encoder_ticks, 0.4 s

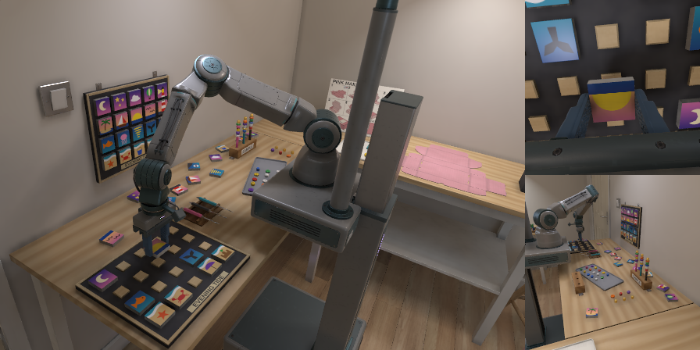R joints -23 66 58 99 -68 57 -72, 311 468 876, 1 0 -100, -1 100 0, 49. Torso joints 592. Base. Camera -259 1006 1536, 40 -78 -48, -86 -50 9
1784,2803,2710,3176,1272,2699,1234,49,592,0,0,2048

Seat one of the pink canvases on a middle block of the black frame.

1766,2837,2672,3168,1238,2664,1246,43,592,0,0,2048
